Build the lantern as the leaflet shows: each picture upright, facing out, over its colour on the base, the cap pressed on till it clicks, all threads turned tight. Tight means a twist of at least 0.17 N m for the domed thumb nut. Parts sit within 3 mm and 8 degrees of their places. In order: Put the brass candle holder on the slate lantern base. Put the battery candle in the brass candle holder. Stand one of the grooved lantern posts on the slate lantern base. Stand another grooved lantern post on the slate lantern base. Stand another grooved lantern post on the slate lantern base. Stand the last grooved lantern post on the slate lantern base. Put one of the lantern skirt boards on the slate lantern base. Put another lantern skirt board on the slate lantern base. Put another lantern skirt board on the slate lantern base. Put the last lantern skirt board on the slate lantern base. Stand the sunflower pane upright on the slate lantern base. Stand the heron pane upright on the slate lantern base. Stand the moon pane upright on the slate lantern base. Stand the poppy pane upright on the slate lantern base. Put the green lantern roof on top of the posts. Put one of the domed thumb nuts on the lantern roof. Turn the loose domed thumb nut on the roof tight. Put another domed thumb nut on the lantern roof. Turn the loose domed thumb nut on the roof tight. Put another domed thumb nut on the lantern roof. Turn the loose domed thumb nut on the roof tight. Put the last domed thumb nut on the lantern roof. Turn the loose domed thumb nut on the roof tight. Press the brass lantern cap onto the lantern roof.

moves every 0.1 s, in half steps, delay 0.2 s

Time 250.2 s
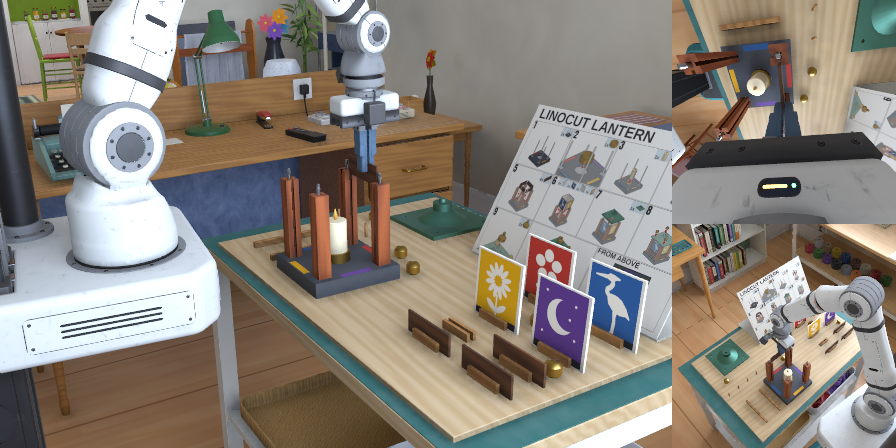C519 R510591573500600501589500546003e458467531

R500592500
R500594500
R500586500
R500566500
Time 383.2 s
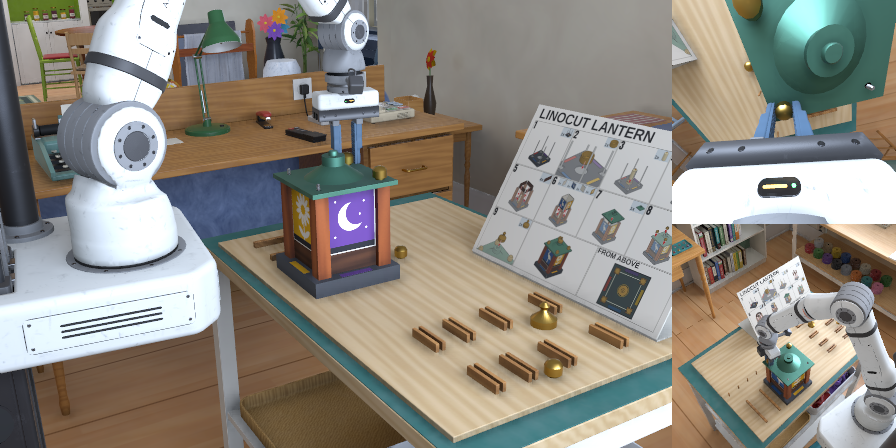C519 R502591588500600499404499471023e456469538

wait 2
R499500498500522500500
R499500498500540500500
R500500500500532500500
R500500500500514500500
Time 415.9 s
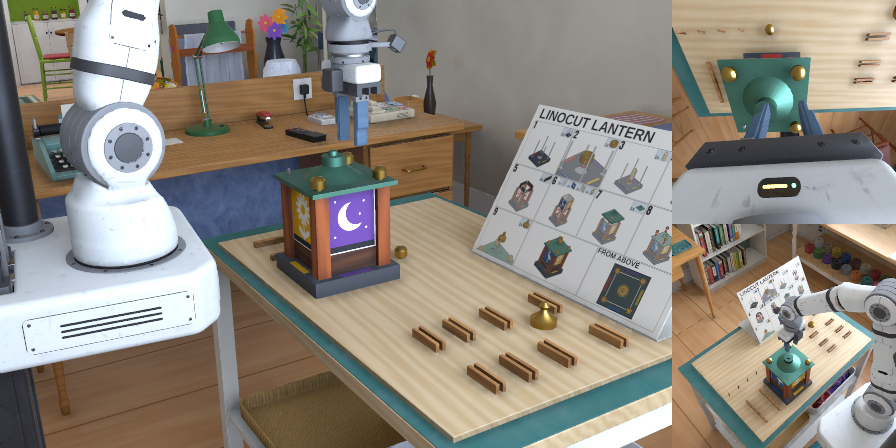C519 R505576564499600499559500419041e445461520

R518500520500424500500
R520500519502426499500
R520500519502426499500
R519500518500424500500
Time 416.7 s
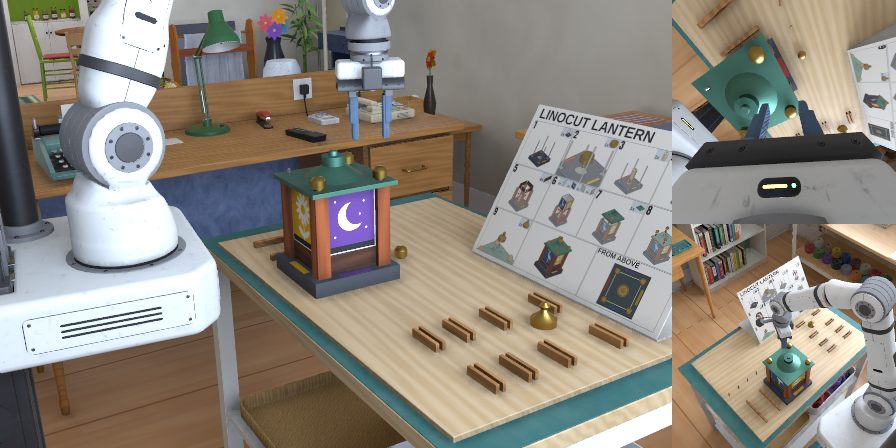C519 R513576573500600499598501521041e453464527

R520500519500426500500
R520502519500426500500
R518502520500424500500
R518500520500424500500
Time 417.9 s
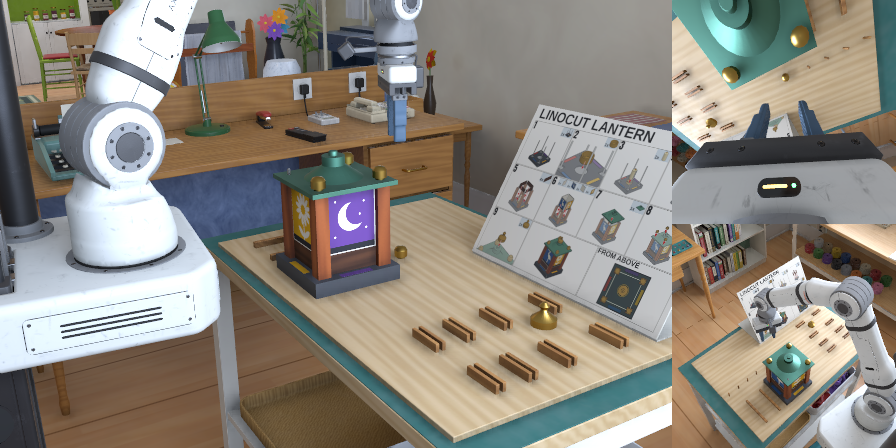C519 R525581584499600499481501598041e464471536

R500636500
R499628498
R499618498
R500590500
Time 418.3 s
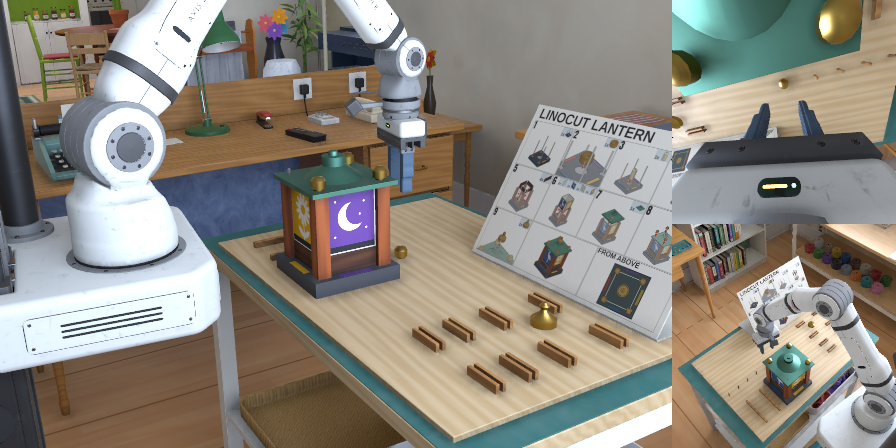C519 R526610585499600499467501594041e478485547

R500560500
R500528500
hold
hold
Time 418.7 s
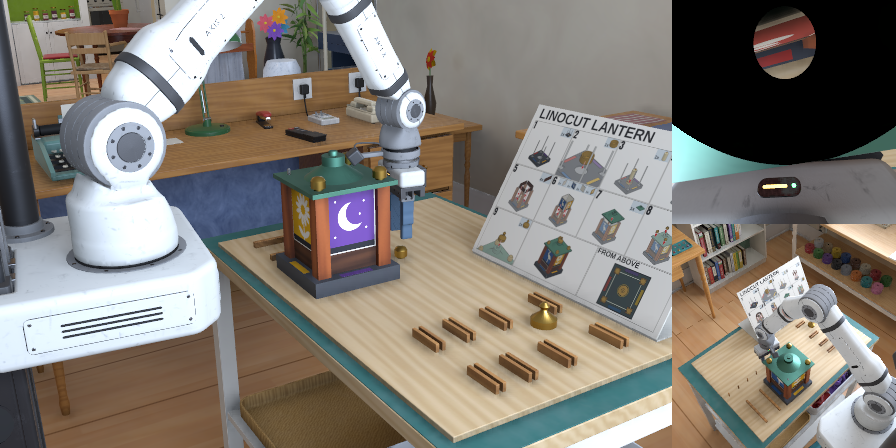C519 R526626585499600499468501595041e483492551

hold
hold
R499516498502500499500
R499534498
R499542498
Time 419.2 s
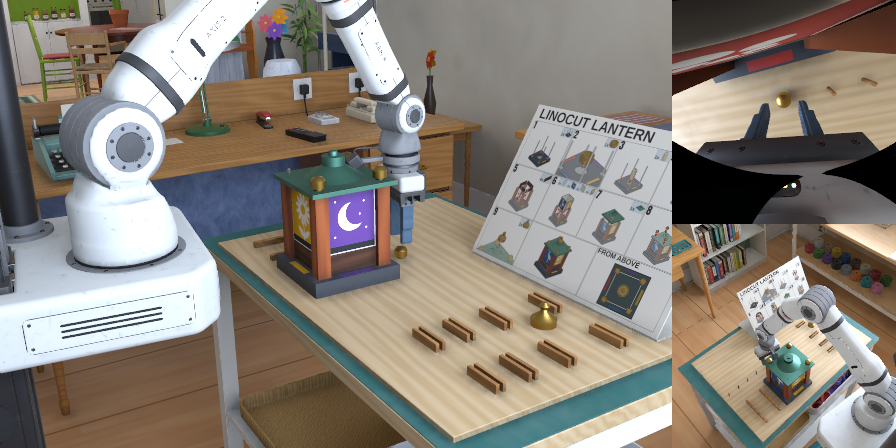C519 R526627585500600499468501595041e483493551

R500536500
R500522500
hold
hold
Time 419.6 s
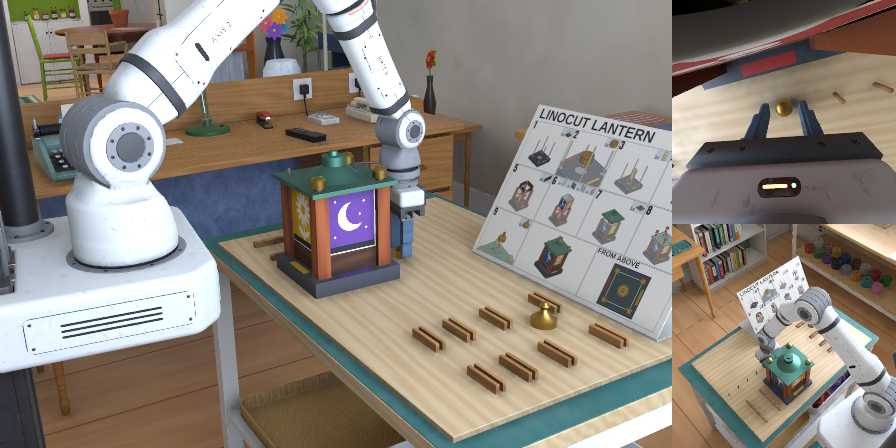C519 R526634585500600500468500595041e486497553

R498498501500500500473
hold
hold
R499500498
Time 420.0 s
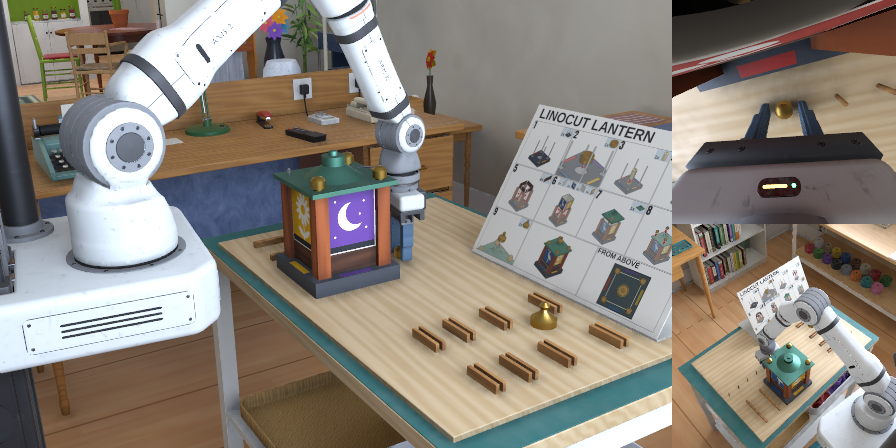C519 R525635585500600500468500595035e487498554

hold
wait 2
R500500500
hold
hold
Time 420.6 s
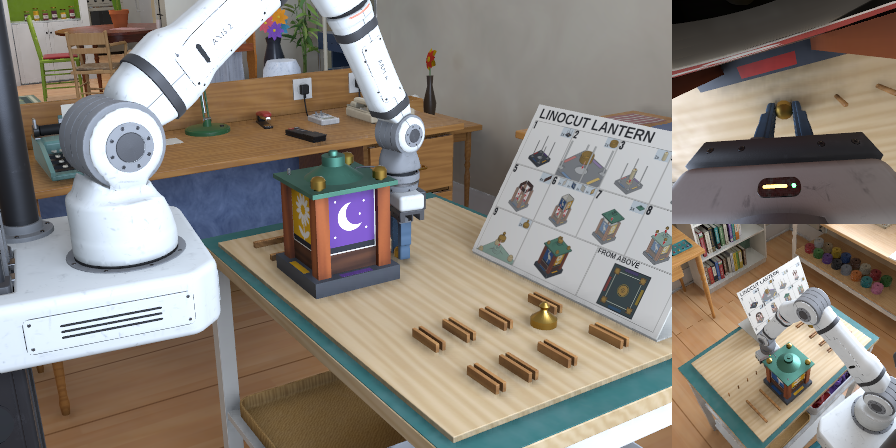C519 R525635585500600500468500595023e487498553

R500480500
R500456500
R500422500
R500398500
R500380500
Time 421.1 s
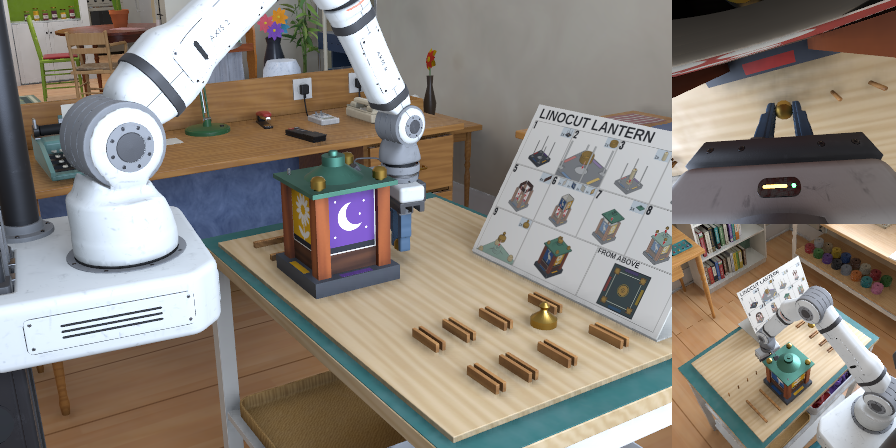C519 R525630585500600500468500595023e485495552

R499374498
R499370498
R498372499
R489374499
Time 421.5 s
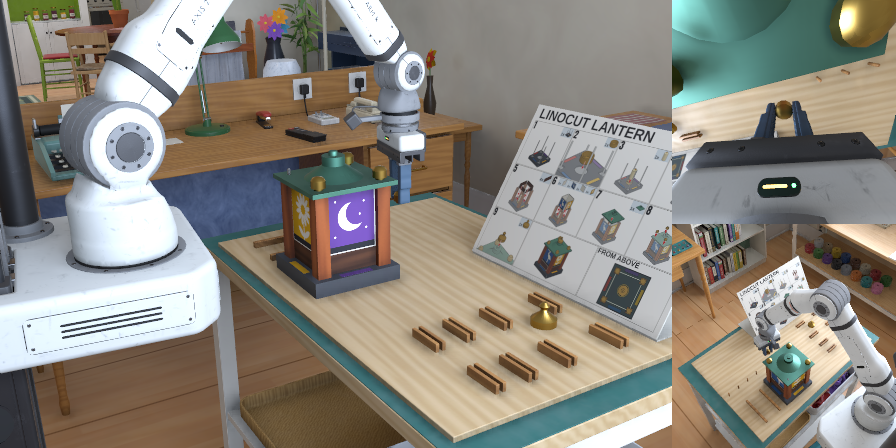C519 R526605585500600500468500595023e475482545

R474382495500496500500
R436412486500490500500
R400448478500484500500
R379476475500480500500
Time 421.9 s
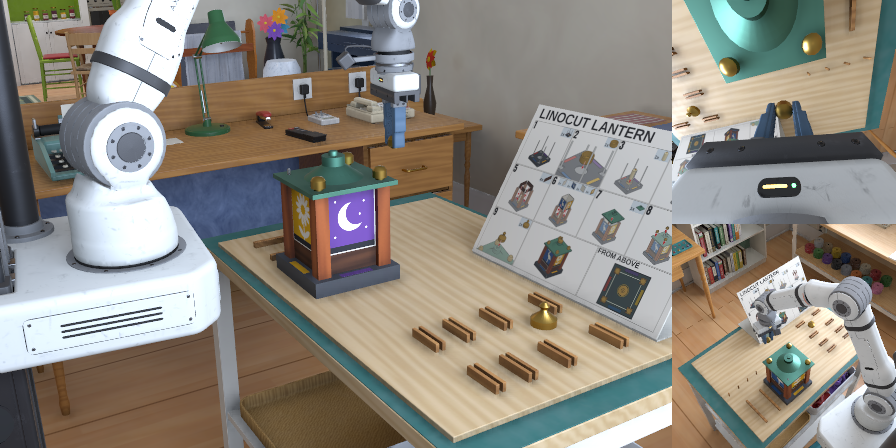C519 R522580584500600500466500594023e463471536

R375490474498480501500
R374496472499480502500
R377502474501480502500
R392522478501482502500
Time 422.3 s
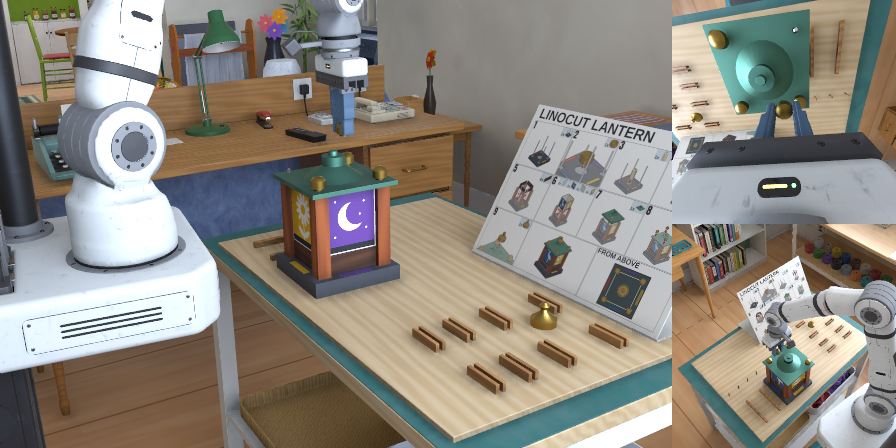C519 R498575579501600500454501589023e446462526

R417546484500488500500
R452554492501492502500
R480546495
R495526497
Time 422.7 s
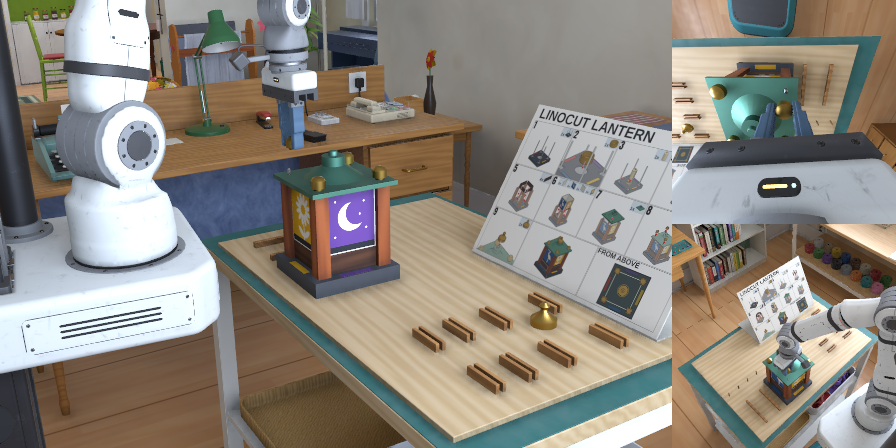C519 R477581574501600500444500583023e435459519

hold
hold
hold
R501510502498500499500
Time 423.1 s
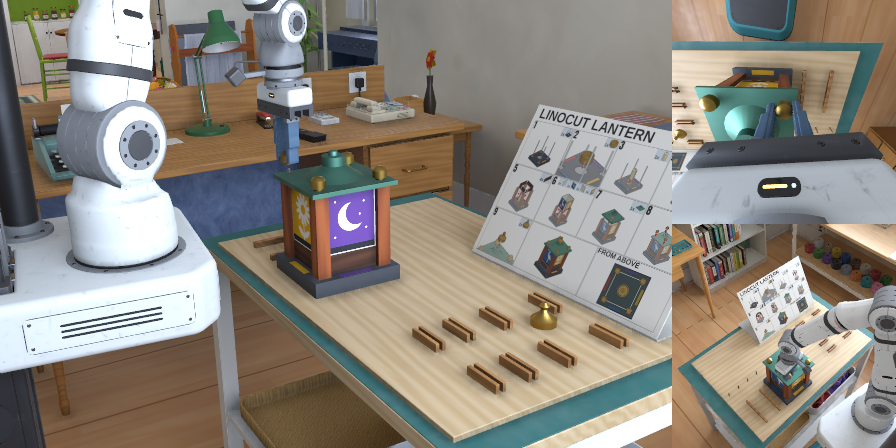C519 R476585574500600500443500582023e437460522

R501520502
R500524500
R502518499500508500500
R502510499500548500500
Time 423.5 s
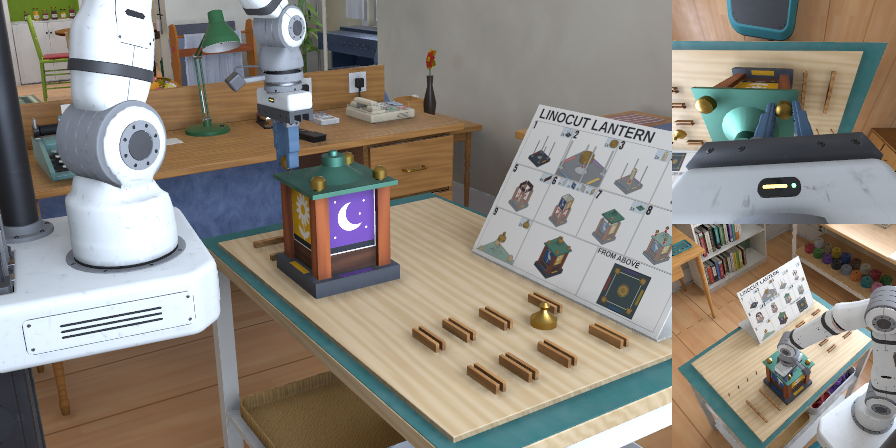C519 R476588574500600499443501582023e438460524

R499504498500594500500
R499504498500618500500
R499504498500624500500
R499504498500624500500
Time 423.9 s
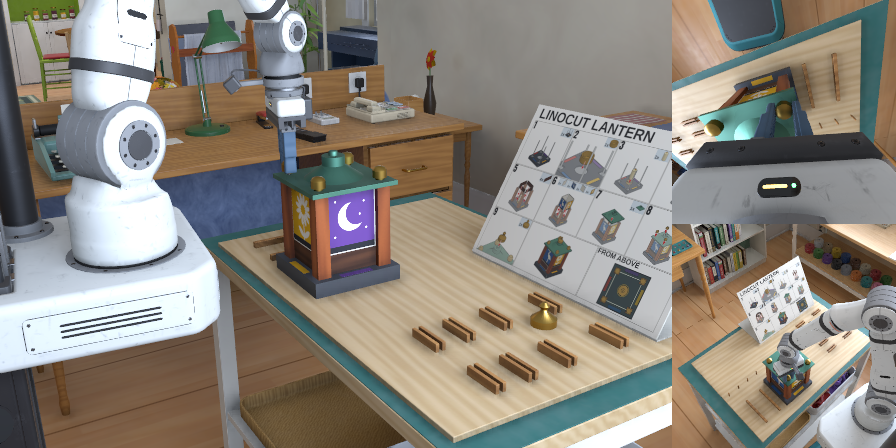C519 R476590574500600500483500599023e439461525

R499504498500624500500
R499504498500624500500
R499504498500624500500
R499504498500624500500
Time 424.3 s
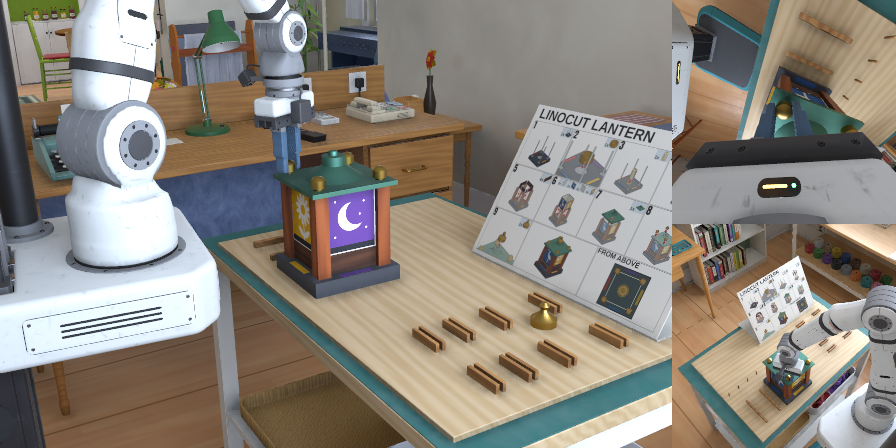C519 R476590574500600499565500576023e439461526

R499504498500624500500
R499504498499624498500
R499504498499624498500
R499504498501624498500
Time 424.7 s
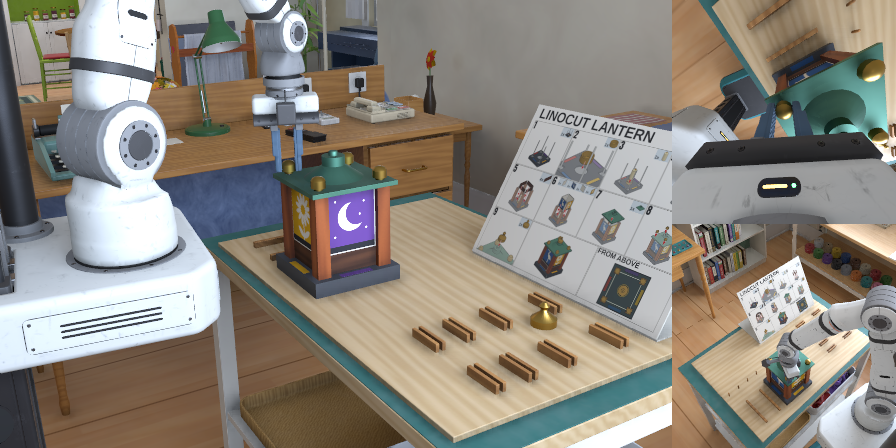C519 R476590574500600499600500499023e440461526

R499504498502624499500
R499504498500624500500
R499504498500624500500
R499504498500624500500
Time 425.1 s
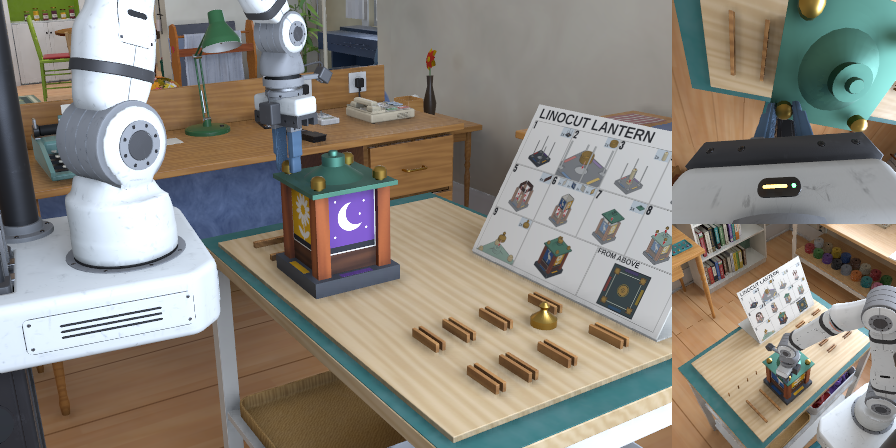C519 R476590574501600499555499416023e439461526

R499504498500624500500
R499504498500624500500
R499504498502624499500
R499504498502624499500
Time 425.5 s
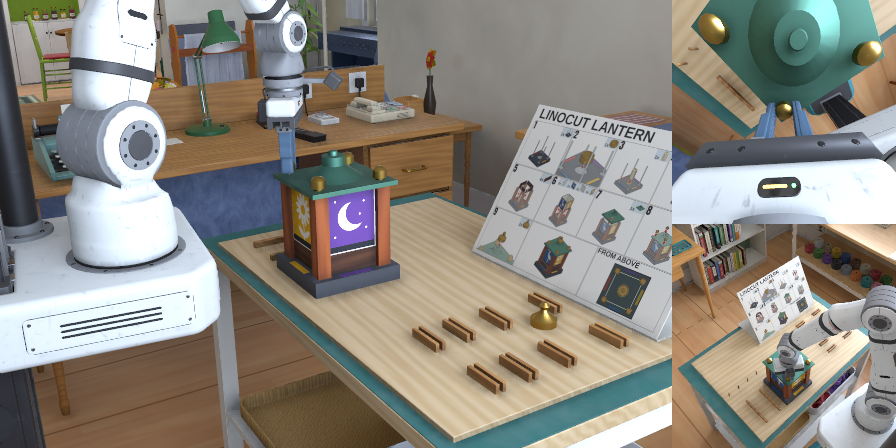C519 R476590574500600499482499402023e440461526

R499504498502624499500
R499504498500624500500
R499504498500624500500
R499504498500624500500
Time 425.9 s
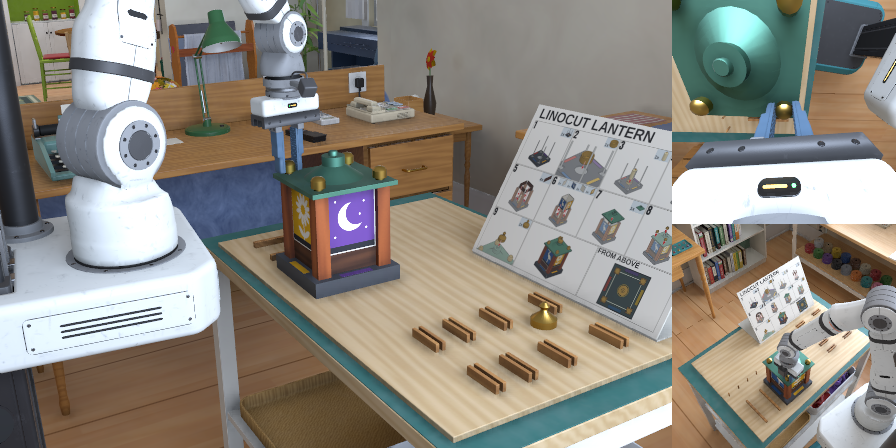C519 R476590574500600499413500451023e440461526

R499504498500616500500
R499504498500574500500
R499504498499530498500
hold
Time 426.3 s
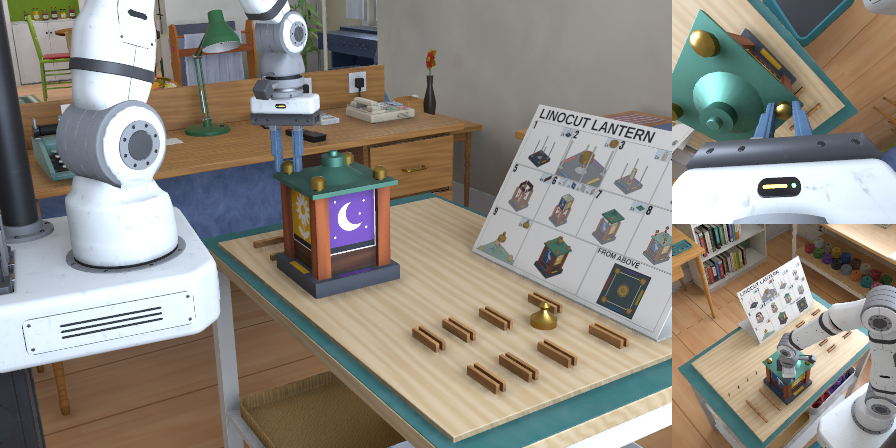C519 R476590574500600499405500531023e440461526

hold
R499502498500500500510
R499500498500492500508
R500500500500452500500
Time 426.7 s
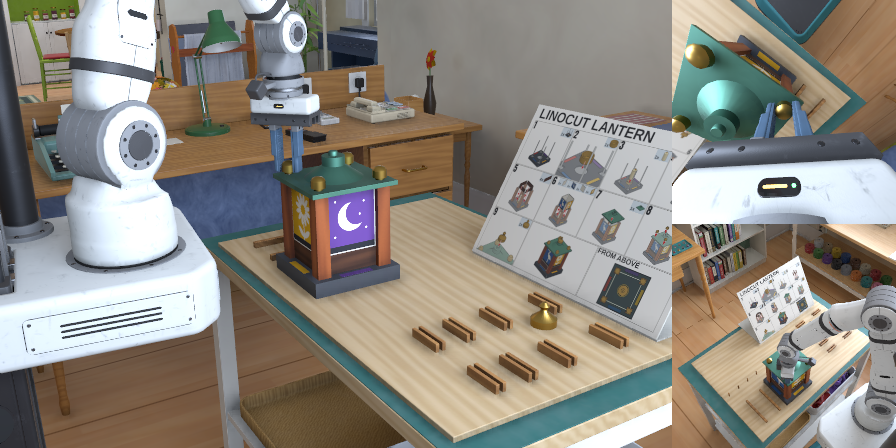C519 R476590574500600499407500536023e440461526

R500498500500406500500
R500498500500382500500
R500498500500376500500
R500500500500376500500
